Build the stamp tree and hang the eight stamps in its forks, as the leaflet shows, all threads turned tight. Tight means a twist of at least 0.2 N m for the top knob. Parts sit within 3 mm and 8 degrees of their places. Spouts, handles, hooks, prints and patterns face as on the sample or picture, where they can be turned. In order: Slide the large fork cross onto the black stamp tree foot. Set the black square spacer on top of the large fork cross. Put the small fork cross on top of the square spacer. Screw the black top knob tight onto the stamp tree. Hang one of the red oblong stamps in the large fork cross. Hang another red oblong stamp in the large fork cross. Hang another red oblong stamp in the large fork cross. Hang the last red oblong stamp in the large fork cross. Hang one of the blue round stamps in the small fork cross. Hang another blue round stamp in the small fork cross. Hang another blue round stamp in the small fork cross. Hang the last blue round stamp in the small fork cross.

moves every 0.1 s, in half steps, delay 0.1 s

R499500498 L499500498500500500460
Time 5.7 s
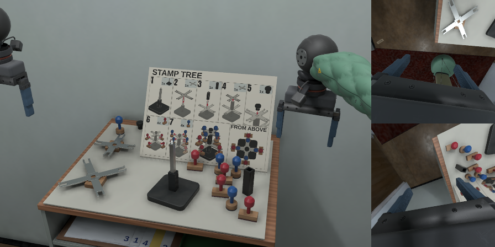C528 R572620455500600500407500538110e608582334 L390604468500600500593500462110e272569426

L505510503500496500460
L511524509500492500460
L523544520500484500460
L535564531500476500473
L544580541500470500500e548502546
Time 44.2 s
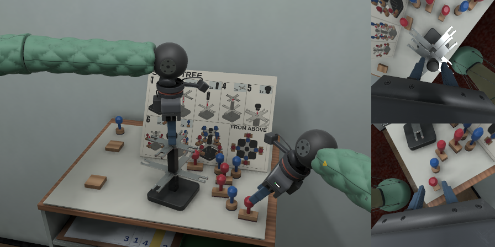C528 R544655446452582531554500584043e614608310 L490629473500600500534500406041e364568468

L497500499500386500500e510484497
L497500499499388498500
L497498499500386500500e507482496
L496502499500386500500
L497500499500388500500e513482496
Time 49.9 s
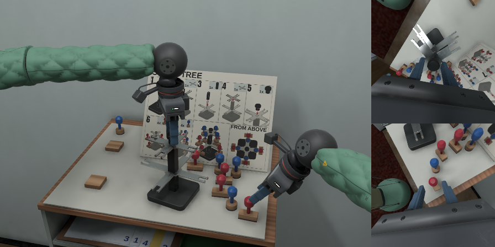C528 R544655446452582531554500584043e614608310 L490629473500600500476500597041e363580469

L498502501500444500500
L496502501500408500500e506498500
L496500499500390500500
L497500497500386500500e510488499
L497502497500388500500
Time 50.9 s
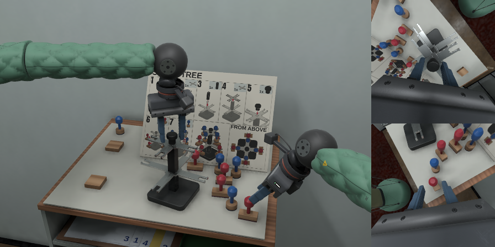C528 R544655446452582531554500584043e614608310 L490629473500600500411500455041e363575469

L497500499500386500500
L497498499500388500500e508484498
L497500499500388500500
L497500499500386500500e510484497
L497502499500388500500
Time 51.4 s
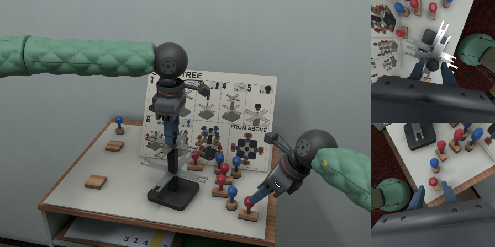C528 R544655446452582531554500584043e614608310 L490629473500600500503500400041e364570468

L497498499500386500500e510484497
L497500499500384500500
L497500499500384500500e510484497
L497500499500388500500
L497500499500388500500e510484497
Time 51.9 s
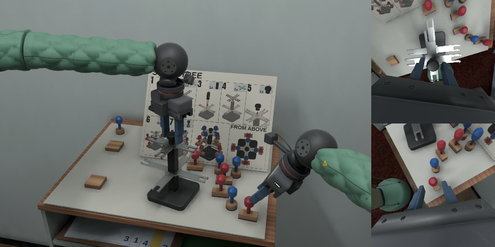C528 R544655446452582531554500584043e614608310 L490629473500600500587500451041e364565467

L497502499500386500500
L497500499502386499500e509480495
L496500499502388499500
L497498499500390500500e511480495
L497500499499388498500
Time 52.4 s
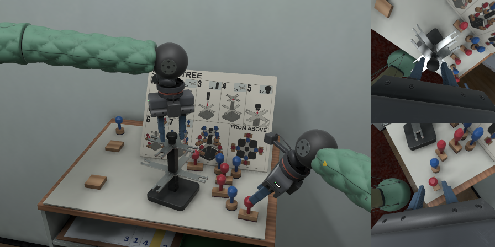C528 R544655446452582531554500584043e614608310 L490629473500600500587500549041e365559465

L497500499500386500500e513478494
L496502499500386500500
L497498499500402500500e513480494
L497502499500440500500
L497500499
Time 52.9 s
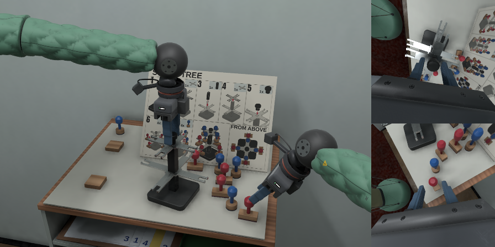C528 R544655446452582531554500584043e614608310 L490629473500600500528500596041e366552463

hold
hold
hold
L497500499500500500460
hold
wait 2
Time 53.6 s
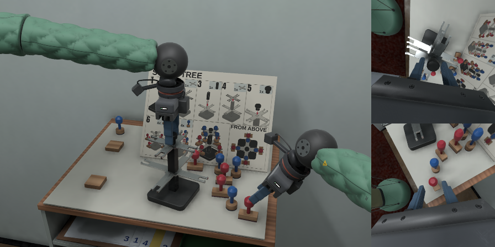C528 R544655446452582531554500584043e614608310 L490629473499600500527500596028e366552463

hold
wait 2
L497500499501532497500
L497500499501576497500e505526509
L497500499499606498500
L497500499499612498500e507534510
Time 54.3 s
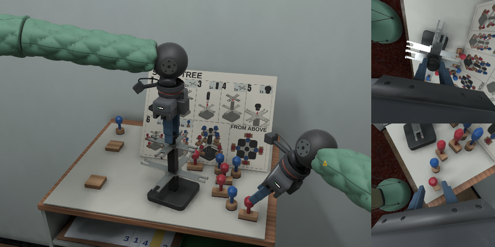C528 R544655446452582531554500584043e614608310 L490629473500600500559500580028e365556464

L497500499499612498500
L497500499499612498500e505534509
L497500499499612498500
L497500499499612498500e507530508
L497500499499614498500
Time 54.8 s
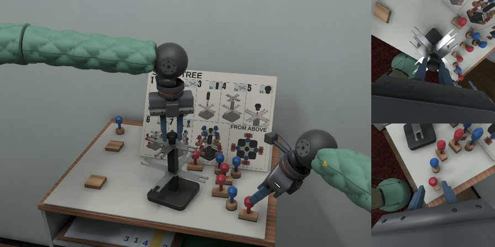C528 R544655446452582531554500584043e614608310 L490629473500600500600500491028e364563466

L497500499499614498500e506526506
L497500499500612500500
L497500499500612500500
L497500499500612500500e508526506
L497500499500612500500
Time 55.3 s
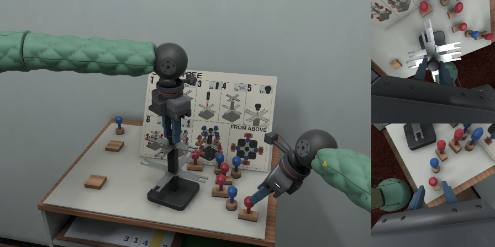C528 R544655446452582531554500584043e614608310 L490629474500600500544500410028e363569468

L497500499500612500500e512522505
L497500499500612500500
L497500499500614500500e512524505
L497500499500614500500e509518503
L497500499500610500500
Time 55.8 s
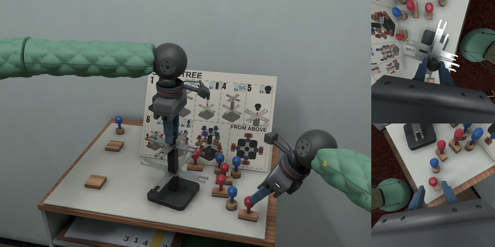C528 R544655446452582531554500584043e614608310 L490629474500600500446501416028e363573468

L497500499500614500500e509518503
L497500499500612500500
L497500499500614500500
L497500499500614500500e511518503
L497500499501614502500
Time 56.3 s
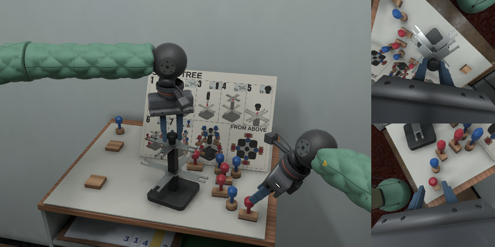C528 R544655446452582531554500584043e614608310 L490629474501600500401501514028e363577469

L497500499501612502500e513514502
L497500499500612500500
L497500499500614500500e513514502
L497500499502610499500
L497500499502580499500
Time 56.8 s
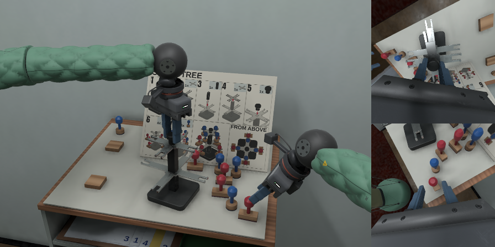C528 R544655446452582531554500584043e614608310 L490629474500600500461500592028e363581470

L497500499502534499500
L497500499502508499500
hold
L497500499502500499513
hold
hold
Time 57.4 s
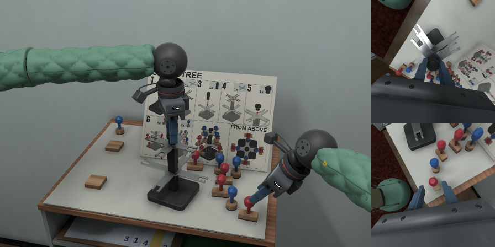C528 R544655446452582531554500584043e614608310 L490629474500600500475500597028e364582470

hold
L497502499500498500500
L497502499500468500500e508494500
L497500499500424500500
L497498499500396500500e508492500
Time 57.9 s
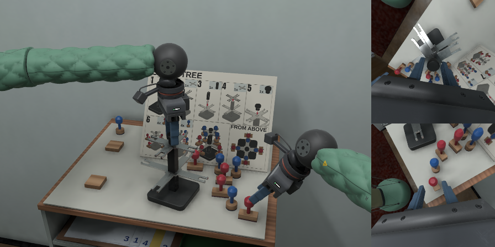C528 R544655446452582531554500584043e614608310 L490630474500600500460500592041e364580469

L497502499500388500500
L497502499500386500500e510490499
L497502499500388500500
L497498499500388500500e510490499
L497500497500388500500
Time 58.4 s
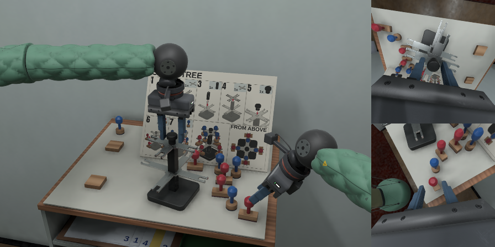C528 R544655446452582531554500584043e614608310 L490630474500600500401500514041e364577469

L497500499500388500500e510490499
L497502499500386500500
L497500499500386500500e508486498
L496500499500388500500
L496498499500388500500e508484498
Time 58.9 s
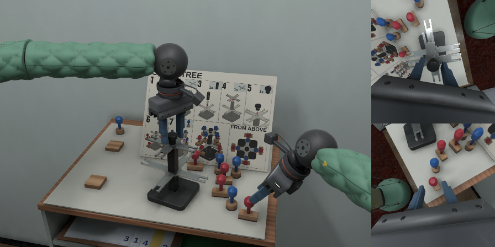C528 R544655446452582531554500584043e614608310 L490630473500600500437500423041e363573468

L497500499500386500500
L497500499500388500500
L497502499500388500500e512490498
L497500499500386500500
L497500499500386500500e511482496
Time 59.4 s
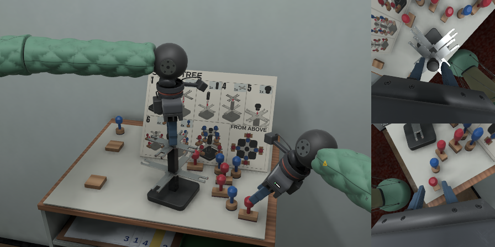C528 R544655446452582531554500584043e614608310 L490629474500600500534500406041e364568468

L497502497500388500500
L497498499502386499500e511482496
L497500499500388500500
L497500499499386498500e511482496
L497502499500390500500
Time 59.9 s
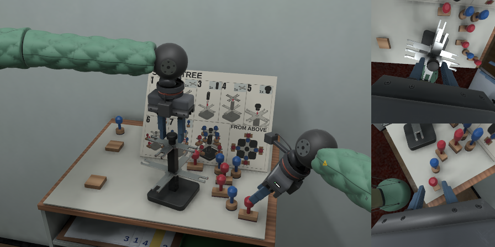C528 R544655446452582531554500584043e614608310 L490629473500600500598500481041e364563466

L497498499500388500500e511480495
L497500499500388500500
L497500499502388499500e511480495
L497500499500388500500
L497500499500390500500e513478494
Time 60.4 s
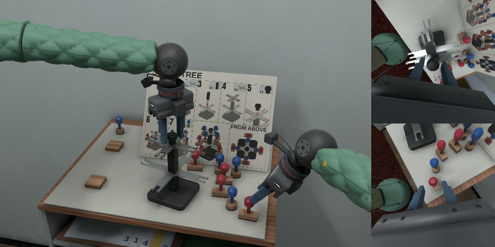C528 R544655446452582531554500584043e614608310 L490629473500600500560500580041e365556465

L497500499500418500500
L496500499502464499500
hold
L497500499499500498500
hold
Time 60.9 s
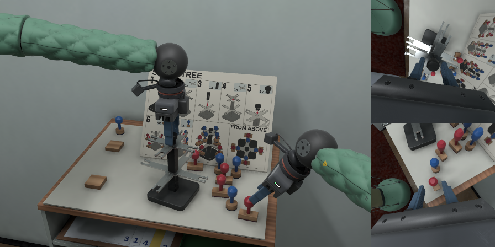C528 R544655446452582531554500584043e614608310 L490629473500600500527500596041e365553464

L497502499500500500460
hold
hold
hold
L497500499500502500500
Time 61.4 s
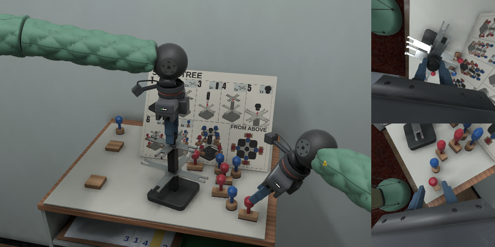C528 R544655446452582531554500584043e614608310 L490630473500600500527500596028e365554464

L497500499500532500500
L497500499500576500500e509524508
L497500499500604500500
L497500499500614500500e505532509
L497500499500614500500
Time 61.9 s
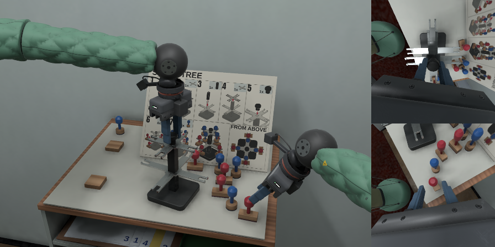C528 R544655446452582531554500584043e614608310 L490630473500600500581500559028e365558465

L497500499500614500500e507530508
L497500499500610500500
L497500499500614500500e509528508
L497500499500614500500
L497500499500614500500e508526506
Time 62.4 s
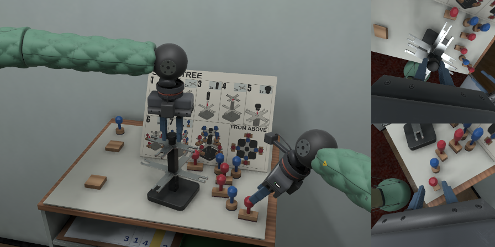C528 R544655446452582531554500584043e614608310 L490630473500600500587500451028e364565467

L497500499500612500500
L497500499500612500500e510524505
L497500499500612500500
L499500498500614500500e510522505
L499500498500614500500
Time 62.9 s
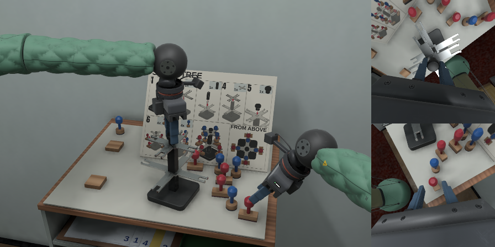C528 R544655446452582531554500584043e614608310 L490630473500600500515500401028e363570468

L499500498500614500500e512522505
L497500499500614500500
L497500499500614500500e509520503
L497500499500614500500
L499500498500614500500e511516503
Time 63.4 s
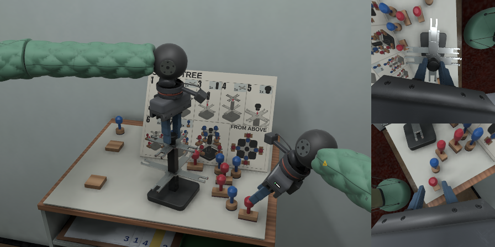C528 R544655446452582531554500584043e614608310 L490630474500600500422500438028e363575469

L499500496500610500500
L499500496500612500500e511516503
L497500497500614500500
L497500497500614500500e511518503
L497500497500614500500
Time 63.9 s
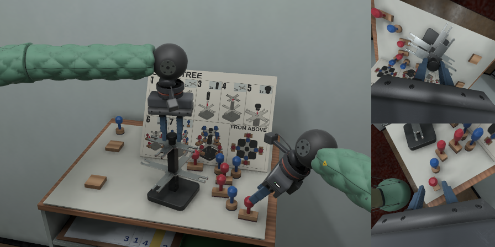C528 R544655446452582531554500584043e614608310 L490630474500600500410500544028e363578469

L497500497500612500500e511518503
L497500497500610500500
L497500497500612500500e509510501
L497500497500580500500
L497500497500538500500
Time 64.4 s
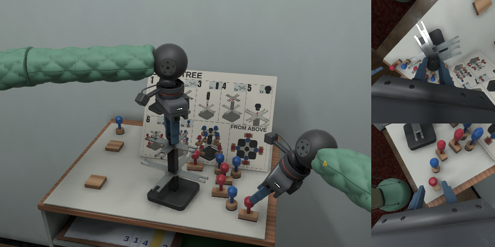C528 R544655446452582531554500584043e614608310 L490630474500600500472500596028e364581470

hold
hold
L497500499500500500513
hold
hold
hold
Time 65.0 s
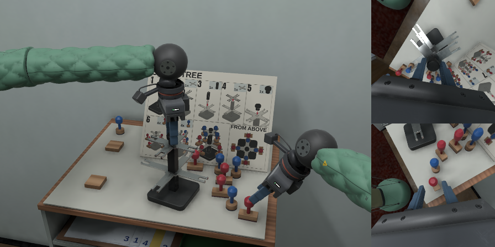C528 R544655446452582531554500584043e614608310 L490630473500600500476500597041e364581470

L497500499500498500500
L497500499500466500500
L497500499500424500500e508496500
L497500499500396500500
L497500499500388500500e508492500
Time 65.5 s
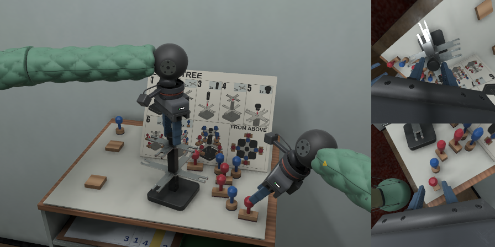C528 R544655446452582531554500584043e614608310 L490630473500600500427500569041e364580469

L497502497500388500500
L496502499500388500500e510490499
L496502499500390500500
L497498499500388500500e510490499
L497500499500386500500
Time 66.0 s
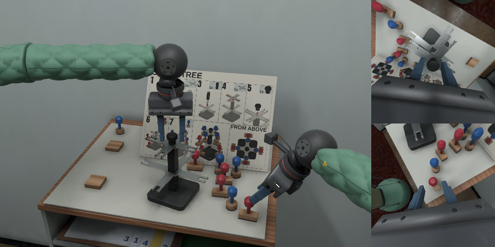C528 R544655446452582531554500584043e614608310 L490630473500600500401500484041e363577469

L497500499502388499500e510490499
L497502499502388499500
L497500499500386500500e508484498
L497500499500386500500
L497498499500388500500
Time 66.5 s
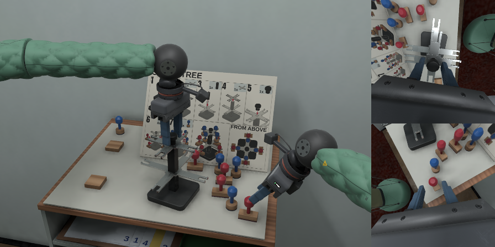C528 R544655446452582531554500584043e614608310 L490630474500600500462500407041e364572468

L497502497499386498500e512490498
L497502499499386498500
L497500499500388500500e510484497
L497500499500390500500
L497500499500388500500e510484497
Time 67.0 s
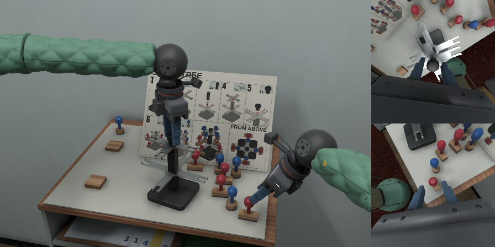C528 R544655446452582531554500584043e614608310 L490630473500600500560500420041e364568467

L497500499500388500500
L497498499500386500500e511484496
L497502499500388500500
L497500499499390498500e511484496
L497500499499388498500
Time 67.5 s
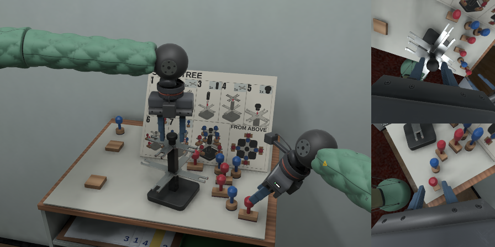C528 R544655446452582531554500584043e614608310 L490630473500600500600500510041e364562466

L496498499500388500500e509480495
L497502497500388500500
L497500499500420500500
L497502499500464500500
hold
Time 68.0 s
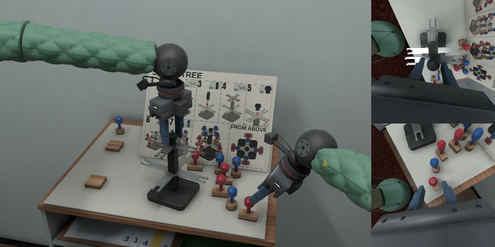C528 R544655446452582531554500584043e614608310 L490630473500600500564500577041e365558465

hold
L496500499500502500460
hold
L497500499
hold
hold
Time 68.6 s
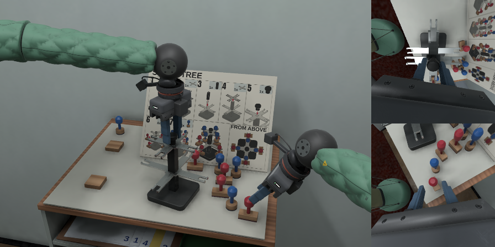C528 R544655446452582531554500584043e614608310 L490630473500600500565500576028e365558465

hold
hold
L497502499502530499500e509506501
L497502499502570499500
L497502499502594499500e509526508
L497502499500600500500
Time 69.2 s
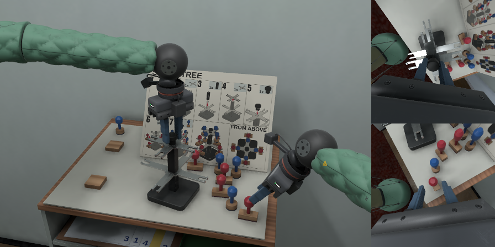C528 R544655446452582531554500584043e614608310 L490630473500600500590500543028e364560466

L497504499500600500500e509528508
L497504499499602498500
L497504499499600498500e506526506
L497504499500604500500
L497506499500602500500
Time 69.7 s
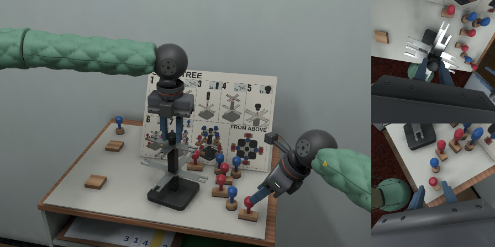C528 R544655446452582531554500584043e614608310 L490630474500600500589500455028e364565467

L497506499500602500500e508528506
L497506499500602500500
L497508499500602500500e510524505
L497508499500602500500e510524505
L497508499500600500500e512522505
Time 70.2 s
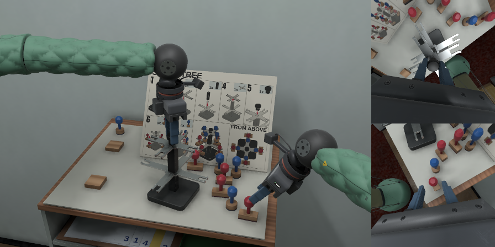C528 R544655446452582531554500584043e614608310 L490630474500600500516500401028e363570468

L497508499500600500500e512524505
L497510499500602500500e508522504
L497510499500604500500e508522504
L497510499500600500500e508522504
L497510499500574500500
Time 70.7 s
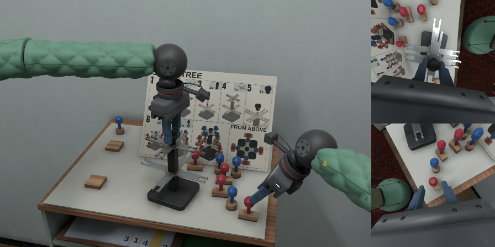C528 R544655446452582531554500584043e614608310 L490630474500600500427500431028e363574469

L497510499500534500500
hold
hold
R492508502
R487516506
R483524507
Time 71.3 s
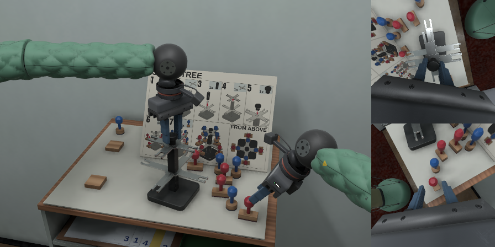C528 R542657446452582531554500584043e614609311 L490630474500600500423500437028e363574469

R481526508
R483526507
R487520506
R490512503
hold
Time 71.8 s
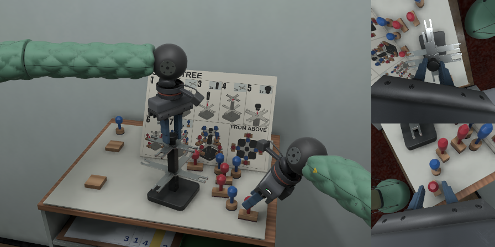C528 R539662448452582531554500584043e613611314 L490630474500600500423500437028e363574469

R497502499
hold
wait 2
L497500499500500500500
hold
hold
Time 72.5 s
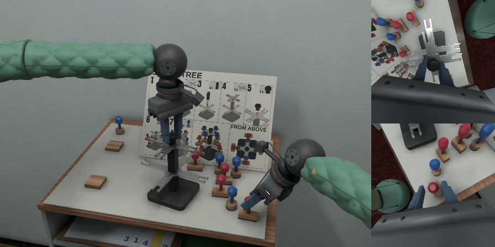C528 R539662448452582531554500584043e613611314 L490630474500600500422500437028e363574469

hold
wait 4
R497500499500500500460 L497500499500500500515
R497500499500500500460
R497500499500500500460
R497500499500500500471
